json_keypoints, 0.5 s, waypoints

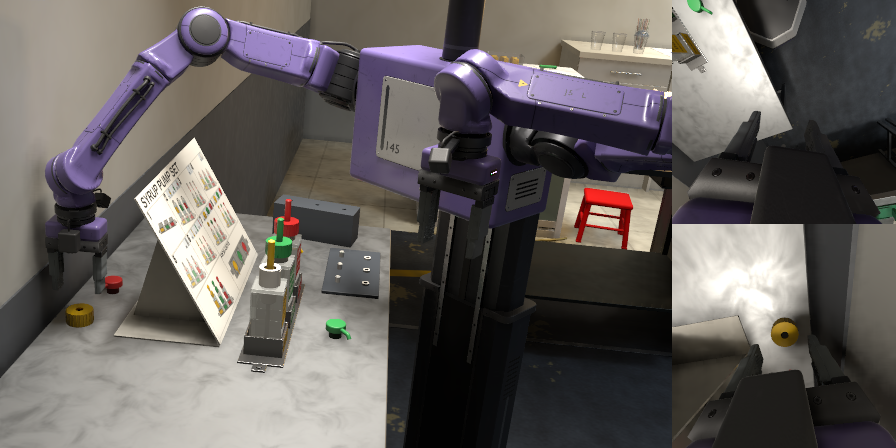R 567 -391 78, 0 0 -100, 68 -73 0, 66. L 340 240 327, 0 0 -100, -15 99 0, 64. Base. Camera 1155 822 705, -67 -66 -35, -72 69 8
{"right": {"points": [567.2, -390.9, 197.9, 537.7, -359.9, 77.9, 596.1, -422.4, 77.9]}, "left": {"points": [340.2, 239.6, 447.4, 333.9, 281.3, 327.4, 346.5, 197.9, 327.4]}, "base": [0.0, 0.0, 0.000]}

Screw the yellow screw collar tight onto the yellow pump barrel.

{"right": {"points": [568.2, -392.8, 138.0, 538.8, -361.9, 17.9, 597.2, -424.4, 18.0]}, "left": {"points": [340.1, 239.5, 447.5, 333.8, 281.2, 327.5, 346.4, 197.8, 327.5]}}
